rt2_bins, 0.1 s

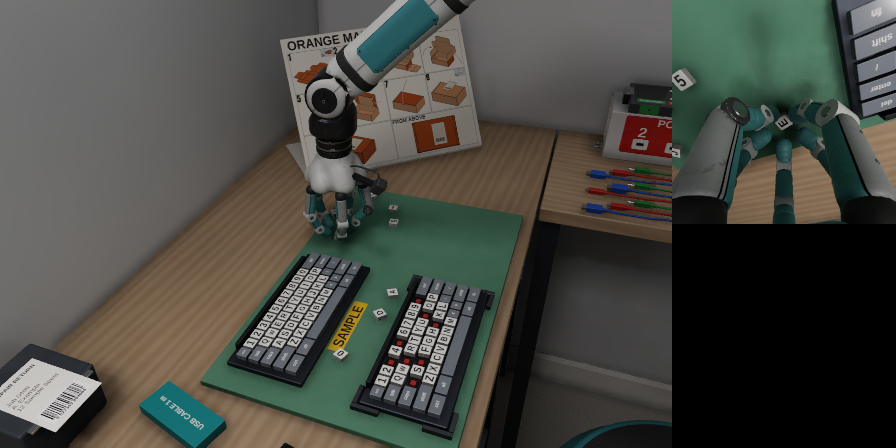R 720 153 35, 0 0 -100, 93 36 0, 28, tips 0 -22 146, 21 -7 147, 13 18 146, -13 18 147, -21 -6 147. Camera 269 909 625, 43 -71 -55, -87 -49 -4

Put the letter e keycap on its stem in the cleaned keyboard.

0 128 128 124 128 128 128 223 128 129 128 126 129 128 127 127 128 128 127 128 129 128 128
